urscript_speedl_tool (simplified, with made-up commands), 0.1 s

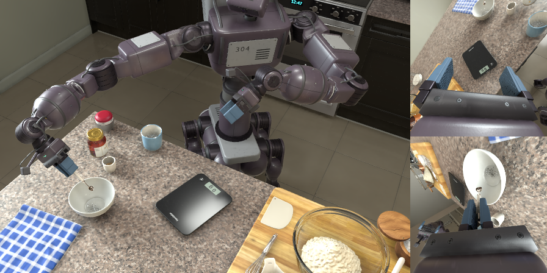R -418 989 861, 64 70 -31, -67 71 21, 9. L 86 853 984, -73 55 -41, -7 54 84, 94. Camera 2044, 1 70 72, 100 -1 0

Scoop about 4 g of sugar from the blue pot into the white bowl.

right: speedl(in_tool([-0.005, -0.019, -0.036, -0.11, 0.01, -1.61]), a=5)
right: rq_move(255)
left: speedl(in_tool([-0.001, 0.000, -0.001, 0.00, 0.00, 0.00]), a=5)
left: rq_move(0)
